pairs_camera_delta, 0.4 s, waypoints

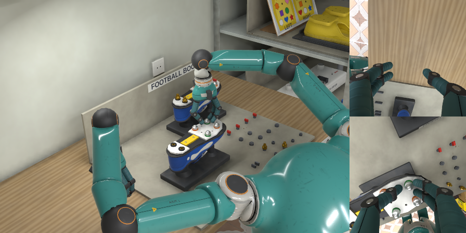R 114 9 1774, 10 85 52, 90 -30 31, 21, tips 0 -19 145, 12 19 146, -12 18 147. L -173 214 1441, 6 86 51, -81 -25 52, 62, tips 0 40 145, 12 -39 146, -12 -39 147. Base. Camera 1076, -5 -86 -50

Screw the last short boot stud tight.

R: position x=+3 y=+1 z=+0 rotation rx=-2.9 ry=-42.5 rz=-24.9 thumb thumb_x=+0 thumb_y=+0 thumb_z=+0 index index_x=+0 index_y=+0 index_z=+0 middle middle_x=+0 middle_y=+0 middle_z=+0 | L: position x=+0 y=+0 z=+0 grip=+1 thumb thumb_x=+0 thumb_y=+0 thumb_z=+0 index index_x=+0 index_y=+0 index_z=+0 middle middle_x=+0 middle_y=+0 middle_z=+0 | base forward=+0 left=+0 turn_left=+0.0
